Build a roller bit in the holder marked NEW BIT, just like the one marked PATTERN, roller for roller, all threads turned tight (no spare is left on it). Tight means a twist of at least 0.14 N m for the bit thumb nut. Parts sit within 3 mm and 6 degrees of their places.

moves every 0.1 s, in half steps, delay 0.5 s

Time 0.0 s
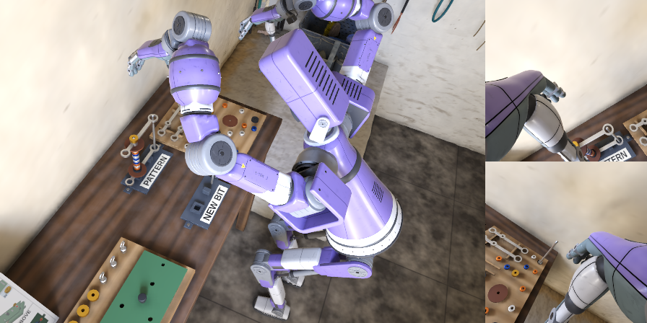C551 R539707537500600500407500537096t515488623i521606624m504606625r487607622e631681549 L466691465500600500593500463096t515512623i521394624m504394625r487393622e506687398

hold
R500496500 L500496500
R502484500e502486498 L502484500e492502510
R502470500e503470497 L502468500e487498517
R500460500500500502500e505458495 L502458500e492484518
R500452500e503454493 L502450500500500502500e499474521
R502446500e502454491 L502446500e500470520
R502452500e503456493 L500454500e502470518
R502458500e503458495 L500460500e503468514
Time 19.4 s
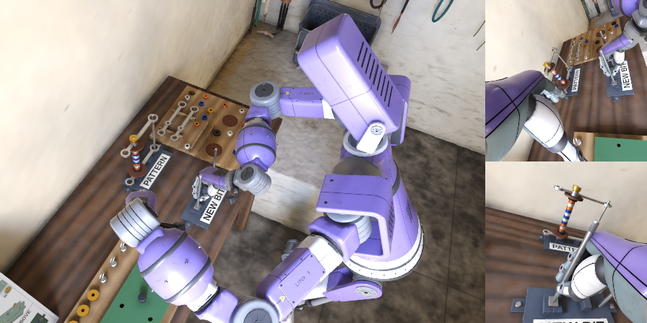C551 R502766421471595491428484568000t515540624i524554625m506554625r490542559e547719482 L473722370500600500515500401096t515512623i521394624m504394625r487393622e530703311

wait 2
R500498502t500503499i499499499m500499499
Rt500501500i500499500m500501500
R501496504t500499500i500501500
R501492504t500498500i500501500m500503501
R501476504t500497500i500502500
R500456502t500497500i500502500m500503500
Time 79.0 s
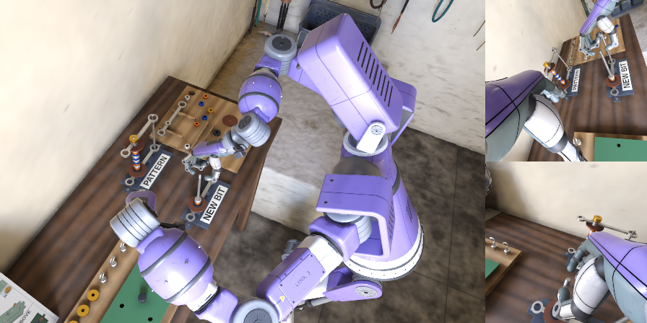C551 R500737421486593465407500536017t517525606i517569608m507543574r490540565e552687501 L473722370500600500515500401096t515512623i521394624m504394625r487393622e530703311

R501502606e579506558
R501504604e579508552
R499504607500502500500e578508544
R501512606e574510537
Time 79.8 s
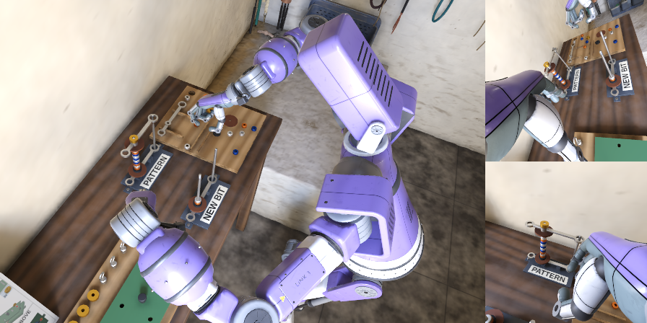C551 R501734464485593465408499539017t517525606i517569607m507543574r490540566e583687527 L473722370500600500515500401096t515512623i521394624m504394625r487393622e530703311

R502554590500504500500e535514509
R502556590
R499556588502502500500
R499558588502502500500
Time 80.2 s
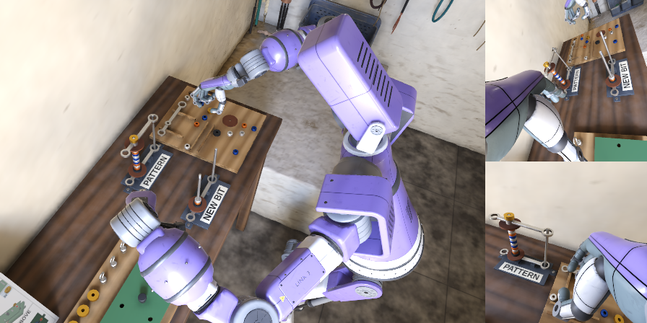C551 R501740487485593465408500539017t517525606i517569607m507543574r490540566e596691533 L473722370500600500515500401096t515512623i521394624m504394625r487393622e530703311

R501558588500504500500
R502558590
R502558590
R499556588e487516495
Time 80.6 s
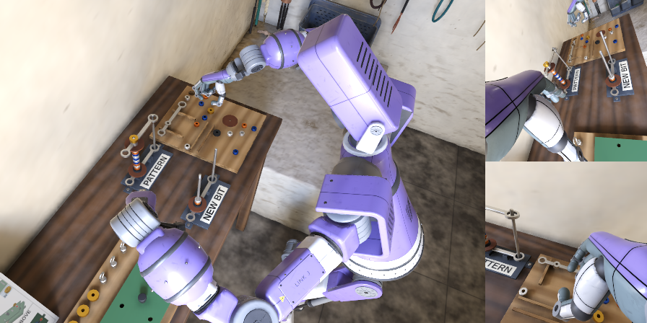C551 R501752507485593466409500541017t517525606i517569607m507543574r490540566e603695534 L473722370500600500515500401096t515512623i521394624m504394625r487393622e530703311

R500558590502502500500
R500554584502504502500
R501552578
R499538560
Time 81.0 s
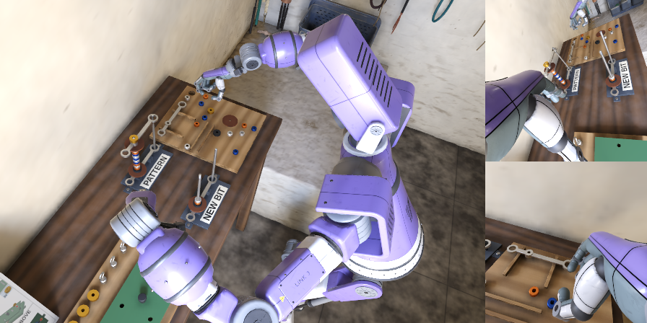C551 R502765526484592465409500542017t517525606i517569607m507543574r490540566e603699534 L473722370500600500515500401096t515512623i521394624m504394625r487393622e530703311

R501526541
R500512520
R499504506500502500500
hold
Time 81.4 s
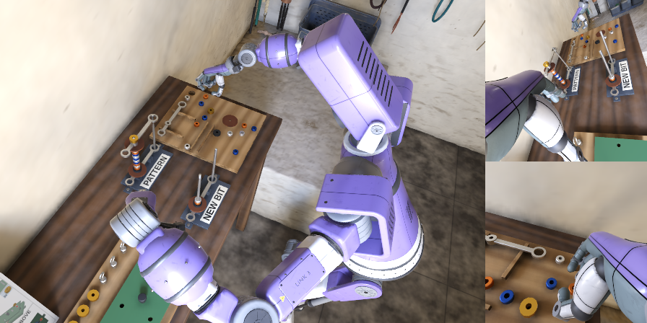C551 R502776545483593466410500544017t517525606i517569607m507543574r490540566e599706532 L473722370500600500515500401096t515512623i521394624m504394625r487393622e530703311

hold
R495508487
R488520476
R489526478
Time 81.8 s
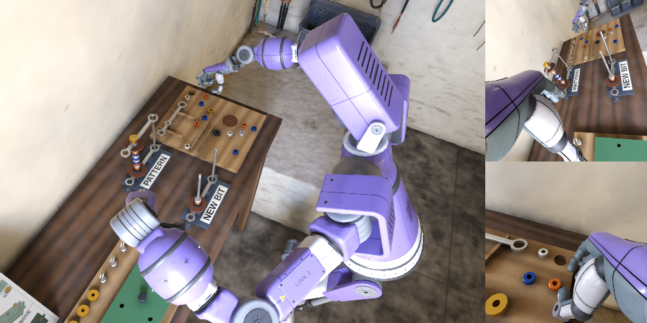C551 R502780551483593466410500545017t517525606i517569607m507543574r490540566e596710531 L473722370500600500515500401096t515512623i521394624m504394625r487393622e530703311

R495526487
R499520494
R500510498
hold
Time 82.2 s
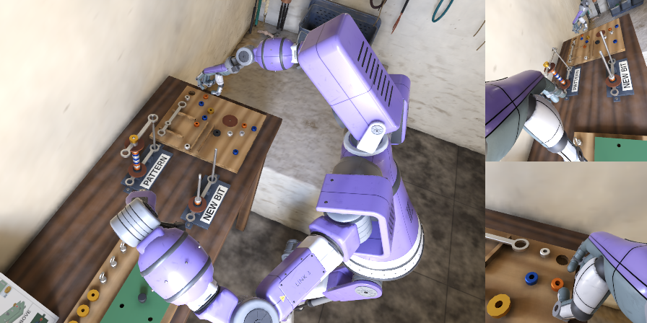C551 R501782548483593466411500545017t517525606i517569607m507543574r490540566e595710530 L473722370500600500515500401096t515512623i521394624m504394625r487393622e530703311

hold
Rt500505500i500495500
hold
Ri500495500
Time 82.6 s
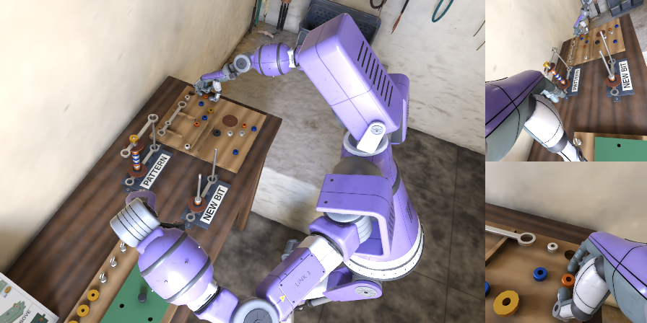C551 R500786546483593466411500545017t517525606i517569607m507543574r490540566e594713529 L473722370500600500515500401096t515512623i521394624m504394625r487393622e530703311

Rt500502500i500495500
hold
Rt500502500i500495500
Rt500501500i500499500
Rt500501499i500498499m500500499r500500499
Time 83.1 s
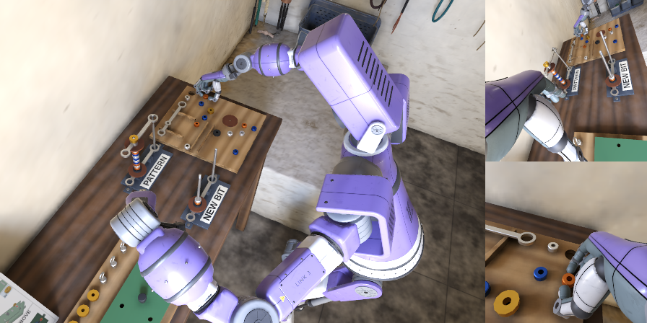C551 R500786546483593466411500545010t517529606i518564607m507543574r490540566e594713529 L473722370500600500515500401096t515512623i521394624m504394625r487393622e530703311

Rt500502498i500497498m500500497r500500497
hold
R500490500t500502500i500497499m500500497r500500497
R500472498m500500497r500500497
R498456482r500501498
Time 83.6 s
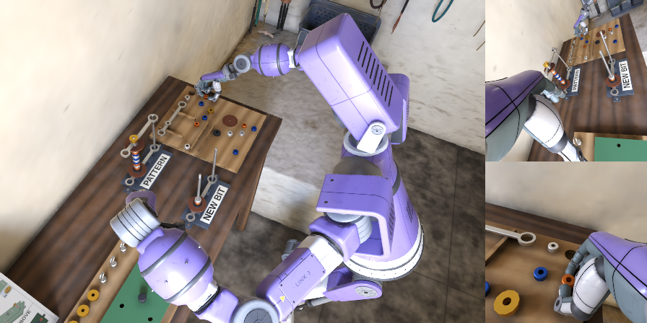C551 R500786546483593466411500545007t517530606i518561608m507543574r490540566e594713529 L473722370500600500515500401096t515512623i521394624m504394625r487393622e530703311

R495448452500498500500e514450515
R494444428
R493446415500498498500
R493448412500498498500
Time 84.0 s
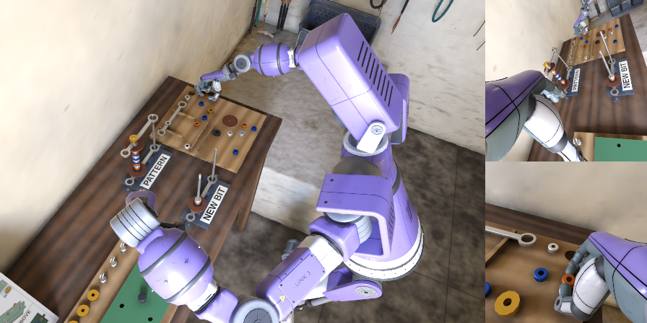C551 R500784546483593466411500545006t518531606i518561608m507543570r490541562e595711530 L473722370500600500515500401096t515512623i521394624m504394625r487393622e530703311

R492446408500498500500i501496498m500501499r500500499
R493448412500498500500t500502499m500501498
R492448410t500502498i501495498r500500498
R493450412498498500500m500500498r500501498
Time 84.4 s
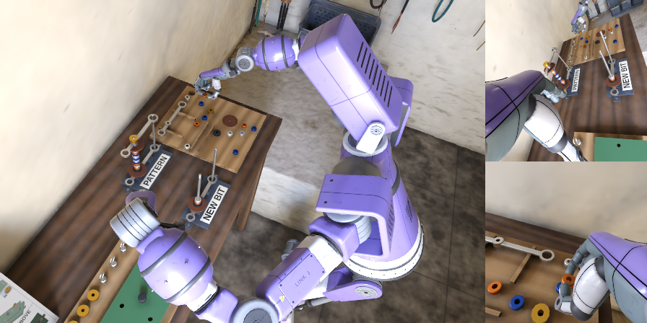C551 R499772532483593466410500544006t518531607i518561608m507543569r490541561e598700533 L473722370500600500515500401096t515512623i521394624m504394625r487393622e530703311

R492448410m500500498e478480495
R492448410500498498500e472476492
R492448410500496498500r500500499e467480489
R492448410e462480486
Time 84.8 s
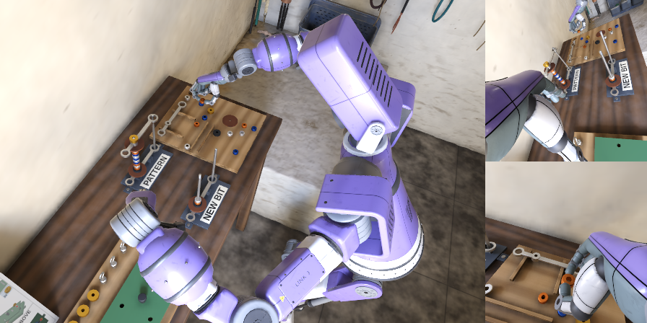C551 R497761512484593467409500542006t518531606i518561608m507544567r490541560e598696533 L473722370500600500515500401096t515512623i521394624m504394625r487393622e530703311

R494450407e457480483
R497456404500498500500e455480481
R501462405500496500500t500502499e454480479
R509472402e452486476
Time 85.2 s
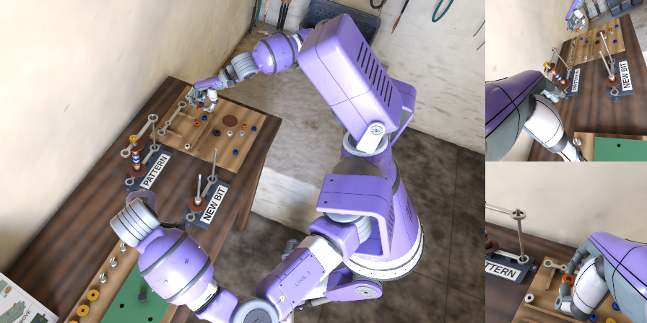C551 R495749492485593466409500541006t518531606i518561608m507544565r490542558e592692531 L473722370500600500515500401096t515512623i521394624m504394625r487393622e530703311

R514480398498498500500e448484469
R519490400498498500500
R523498401500498500500
R526502398500496500500
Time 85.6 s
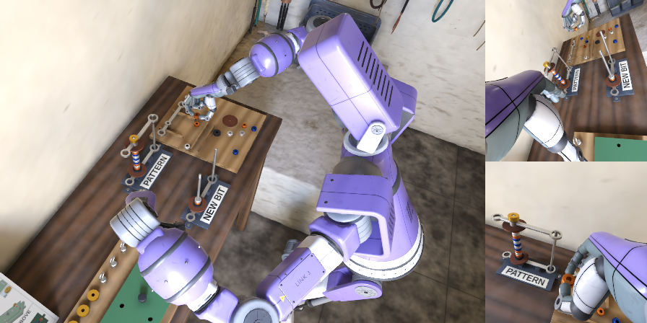C551 R494739472485593466408500539006t518531606i518561608m507544565r490542557e582687527 L473722370500600500515500401096t515512623i521394624m504394625r487393622e530703311

R526502398e436498445
R520504405r500500501e440494442
R507508412t500501499i501496498m500500501e440502435
R496510429e452504443
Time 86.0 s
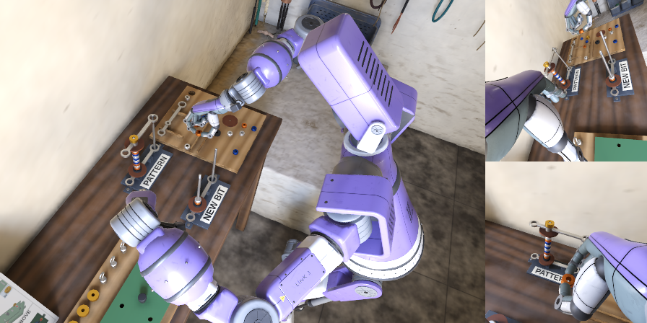C551 R498736449485593465408500538006t518531607i518561608m507544565r490542557e570685520 L473722370500600500515500401096t515512623i521394624m504394625r487393622e530703311

R493512448500498498500r500500501
R491504469m500500501
Rt499500499r500499501
Rm500500502r500499501
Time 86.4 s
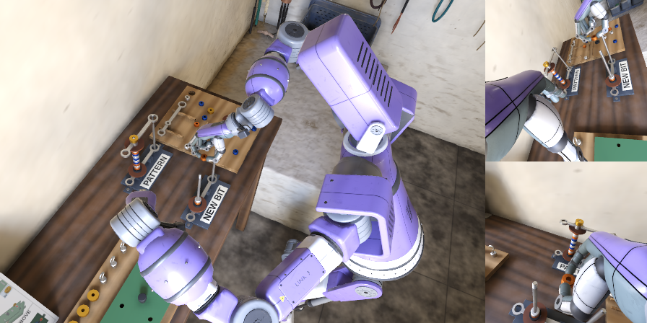C551 R502737428485593465407499537006t518531607i518561608m507544565r490542558e557685507 L473722370500600500515500401096t515512623i521394624m504394625r487393622e530703311

hold
hold
R498502500
R496504501
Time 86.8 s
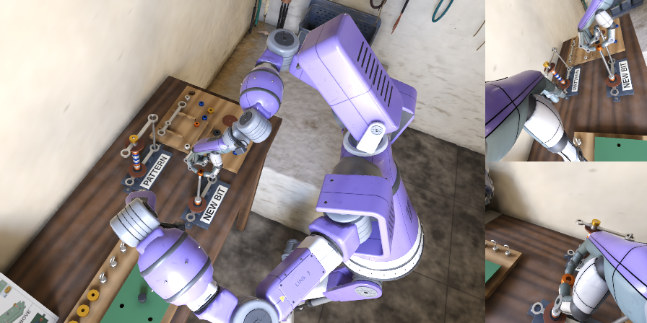C551 R501739420487593465407500536006t518531606i519561608m507544566r490542559e552686501 L473722370500600500515500401096t515512623i521394624m504394625r487393622e530703311

R498504500
R500506500
R500510500
R500512500
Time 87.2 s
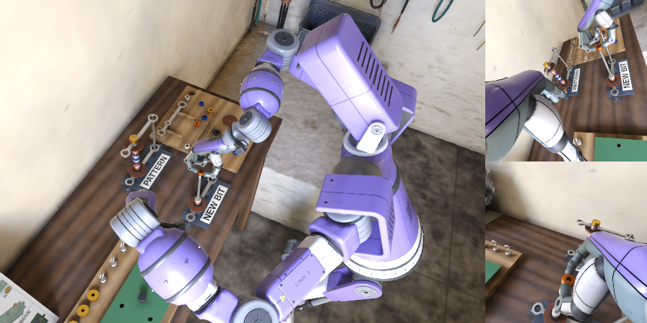C551 R501739421487593465407500536007t517530606i519560608m507544568r490541560e552686501 L473722370500600500515500401096t515512623i521394624m504394625r487393622e530703311

hold
hold
hold
R500520500
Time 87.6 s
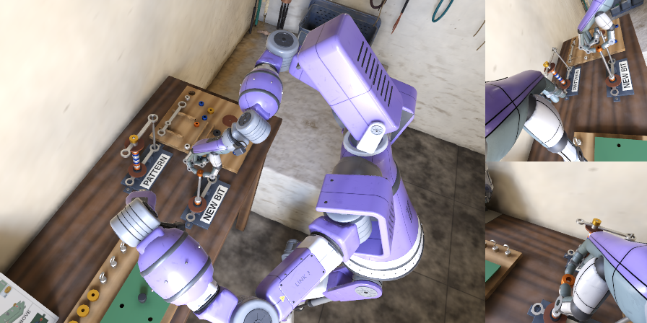C551 R500741421487593465407500536007t517530606i519560608m507544568r490541560e552687501 L473722370500600500515500401096t515512623i521394624m504394625r487393622e530703311

R500544500
R500570500e494540493
R500588500e496550493
R500598500e498560490
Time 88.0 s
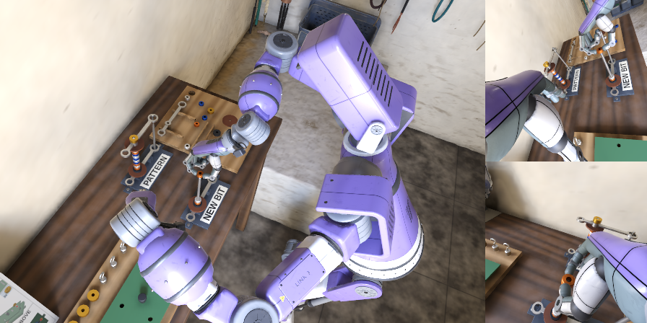C551 R500741421487593465407500536007t517530606i519560608m507544568r490541560e552688501 L473722370500600500515500401096t515512623i521394624m504394625r487393622e530703311

R500592500e500558490
R502572500t501501500r500500501e500546492
R500546500e501530494
R500522500
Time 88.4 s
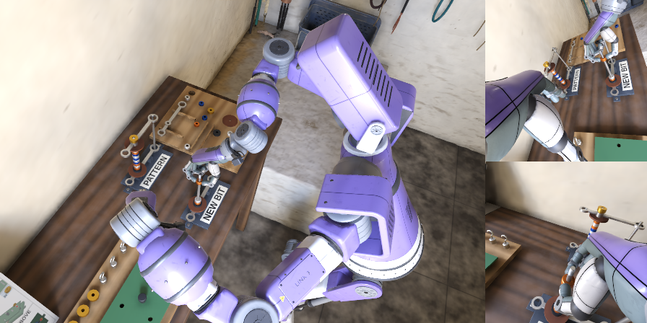C551 R500756421487593465407500536007t517530606i519560608m507544568r490541560e551696500 L473722370500600500515500401096t515512623i521394624m504394625r487393622e530703311

R500506500
hold
hold
R500498500i500498499
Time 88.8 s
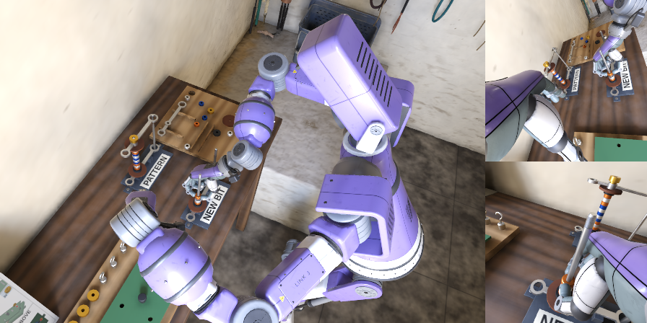C551 R500772421487593465407500536007t518530607i519560608m507544568r490541560e551706498 L473722370500600500515500401096t515512623i521394624m504394625r487393622e530703311

R500496500i500499500
R500496500t500499500i500501500
R500492500t500498500i500501500
R500476500t500497500i500502499
R500454500t500497500i500502499
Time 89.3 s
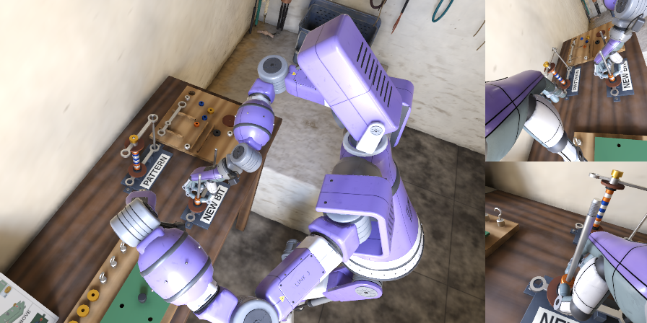C551 R500772421487593465407500536007t518530607i518560608m507544568r490541561e551707498 L473722370500600500515500401096t515512623i521394624m504394625r487393622e530703311

R500428500t499495500i499507500m500500501r500500501e497450505
R500406500t499497500m500499504r500499503e500434508
R500394500m500499505r500499504e501430506
R500392502e506432507
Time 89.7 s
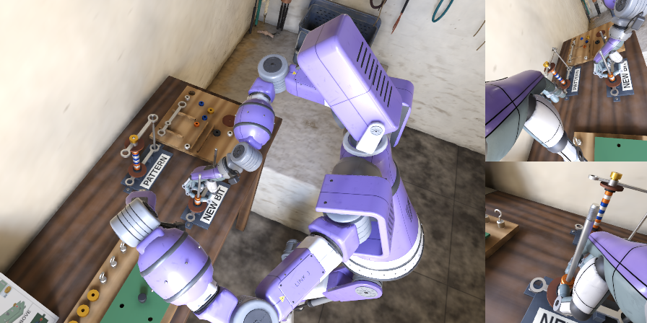C551 R500770421486593465407500536010t518528607i518562608m507544568r490541561e551705498 L473722370500600500515500401096t515512623i521394624m504394625r487393622e530703311

R507398513m500500502r500500502e517436519
R513410530500496500500
R526452560500490500500r500500501
R538488588500486500500m500500501
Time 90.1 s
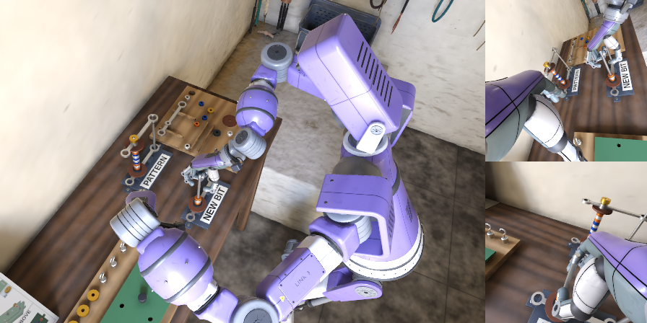C551 R500751421486593465407500536017t517524607i517569608m507543572r490540563e551693500 L473722370500600500515500401096t515512623i521394624m504394625r487393622e530703311

R543504601500486500500e596506589
R545510601500484500500e609506584
R544522597500482500500e615518573
R541536591500482498500e611526557
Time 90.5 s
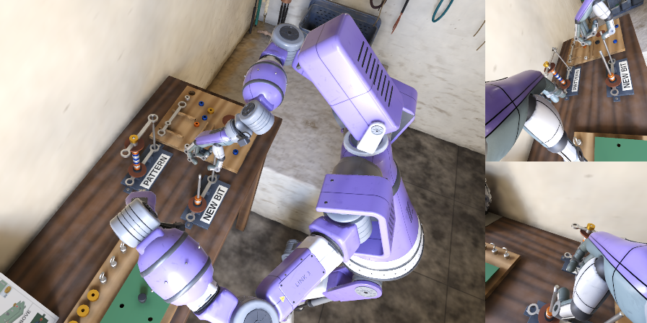C551 R504733428487593465406500533017t517524607i517569608m507543573r490540565e558683508 L473722370500600500515500401096t515512623i521394624m504394625r487393622e530703311

R535556582500482498500e597532540
R531574575500482500500e586536528
R527584566502480500500e570534519
R526590560502480500500e556528512
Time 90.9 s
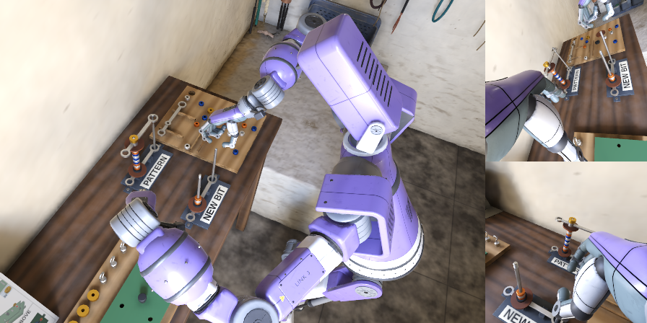C551 R514735450491593463402499521017t517524607i517569608m507543574r490540566e582685527 L473722370500600500515500401096t515512623i521394624m504394625r487393622e530703311

R525594558500480500500
R525590558500482500500
R525588556500482500500
R522580551500482500500
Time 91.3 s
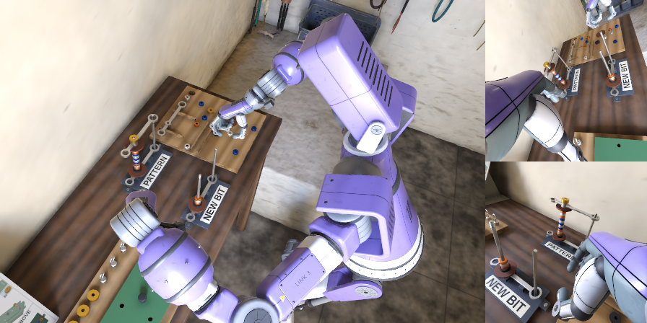C551 R521750466497593463400500507017t517524607i517569608m507543574r490540566e601692534 L473722370500600500515500401096t515512623i521394624m504394625r487393622e530703311

R515560540502486500500
R510542528502492500500
R505522513e494500499
R501506504500498502500
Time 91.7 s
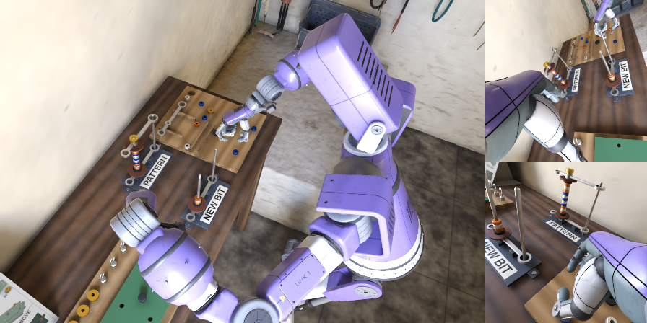C551 R527770478503592462400500493017t517524607i517569608m507543574r490540566e609697535 L473722370500600500515500401096t515512623i521394624m504394625r487393622e530703311

hold
hold
R505508485
R506518474500500498500
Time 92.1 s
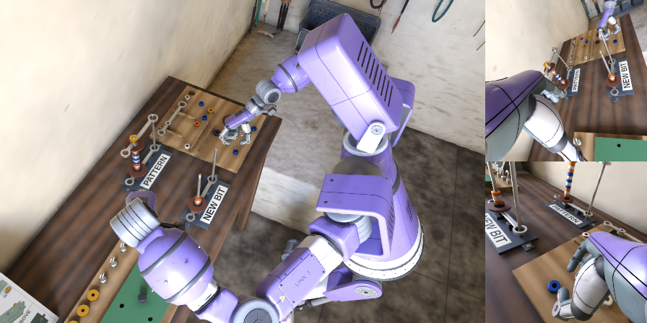C551 R530780485505593463401500486017t517524607i517569608m507543574r490540566e609699535 L473722370500600500515500401096t515512623i521394624m504394625r487393622e530703311

R505526476
R502526483
R502522491
R502510498
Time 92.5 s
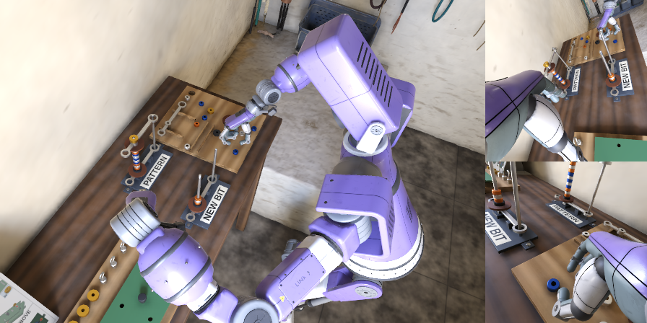C551 R530781484505593463401499485017t517524607i517569608m507543574r490540566e608699535 L473722370500600500515500401096t515512623i521394624m504394625r487393622e530703311

R500504500
hold
hold
Rt500503500i500497500
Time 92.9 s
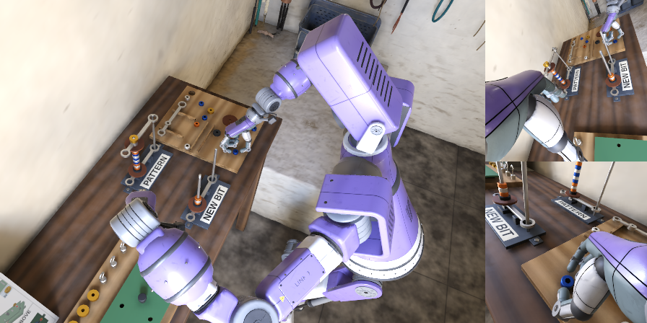C551 R531786480506593462401500485017t517524607i517569608m507543574r490540566e606702534 L473722370500600500515500401096t515512623i521394624m504394625r487393622e530703311

Rt500505500i500495500
Ri500495500
Ri501495500
Rt500502500i501495500
Rt500502500i501495500
Rt499503500i500497500
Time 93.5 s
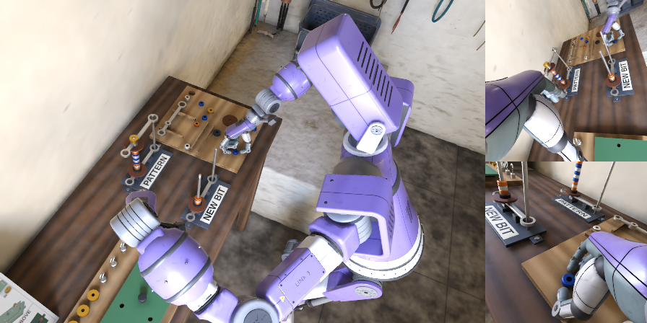C551 R531786480505593463401500485015t518525607i517567608m507543574r490540566e606702534 L473722370500600500515500401096t515512623i521394624m504394625r487393622e530703311

Rt499501499i500498499m500500499
Rt500503498i501497498m500500497r500500497
Rt500502498
R500498500t500502499m500500497r500500497
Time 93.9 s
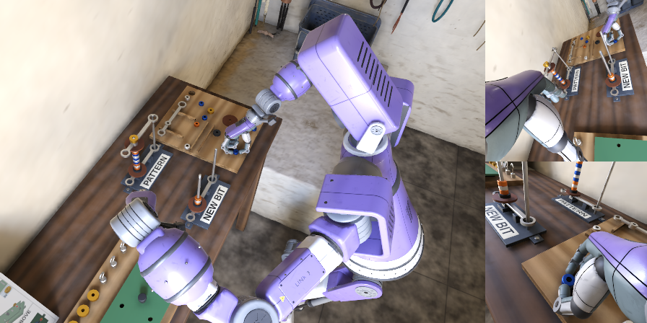C551 R531786480506593463401500485008t518529607i518561608m507543574r490540566e606702534 L473722370500600500515500401096t515512623i521394624m504394625r487393622e530703311

R500480500t500501500i500496499m500500497r500500497
R497460497m500500497r500501498
R485438487500506500500
R474422477500512500500
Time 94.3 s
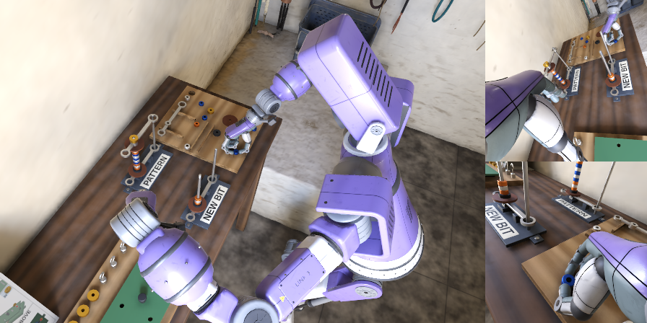C551 R531786480505593463401500485006t518531606i519560608m507543572r490540564e606702534 L473722370500600500515500401096t515512623i521394624m504394625r487393622e530703311

R464412469500516500500e488476501
R462414466500518500500
R459412464500520500500t500502499
R459412464500520500500i501496498m500501499r500500499
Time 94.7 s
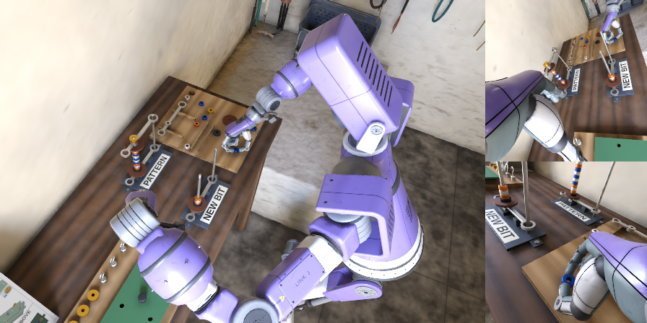C551 R530781479505593463401500486006t518531607i518560608m507543569r490541561e608700535 L473722370500600500515500401096t515512623i521394624m504394625r487393622e530703311

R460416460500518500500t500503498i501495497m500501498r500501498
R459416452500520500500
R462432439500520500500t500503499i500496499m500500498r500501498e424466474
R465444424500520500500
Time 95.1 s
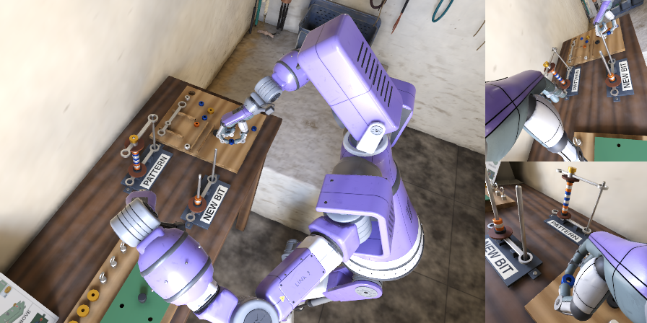C551 R522762473500593462400500499006t518531607i518560608m507543568r490541561e603695534 L473722370500600500515500401096t515512623i521394624m504394625r487393622e530703311

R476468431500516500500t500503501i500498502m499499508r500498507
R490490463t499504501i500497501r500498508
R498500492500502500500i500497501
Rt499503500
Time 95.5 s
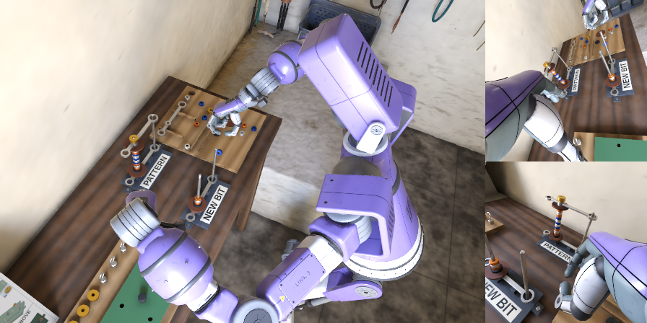C551 R513743463495593463401500514002t518533605i519556606m507544566r490542559e590689531 L473722370500600500515500401096t515512623i521394624m504394625r487393622e530703311

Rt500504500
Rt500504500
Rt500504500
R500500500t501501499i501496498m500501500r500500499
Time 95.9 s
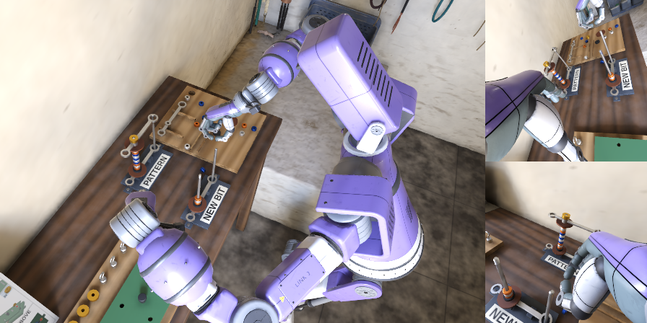C551 R509738452492593464403500523000t518537606i519553608m506543573r490540565e580687526 L473722370500600500515500401096t515512623i521394624m504394625r487393622e530703311

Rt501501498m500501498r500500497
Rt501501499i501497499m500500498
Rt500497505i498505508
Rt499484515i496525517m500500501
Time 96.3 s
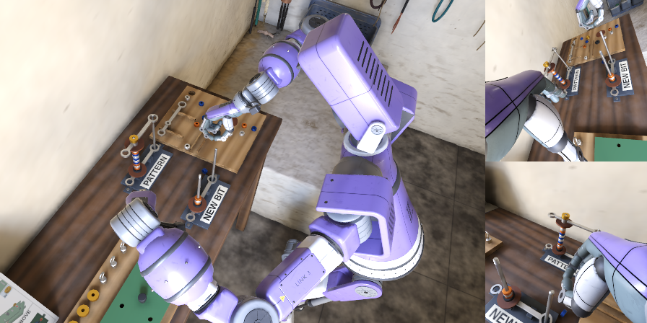C551 R509737452492593464403500523000t517540607i519553608m506543574r490541566e580687526 L473722370500600500515500401096t515512623i521394624m504394625r487393622e530703311

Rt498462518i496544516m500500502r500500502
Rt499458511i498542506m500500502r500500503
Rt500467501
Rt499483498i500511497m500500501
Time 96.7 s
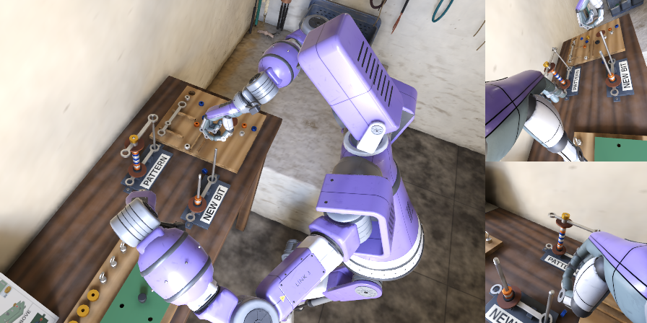C551 R509737452492593464403500523000t518540607i520552609m506543572r490541563e580687526 L473722370500600500515500401096t515512623i521394624m504394625r487393622e530703311

hold
Rt499497499
hold
hold
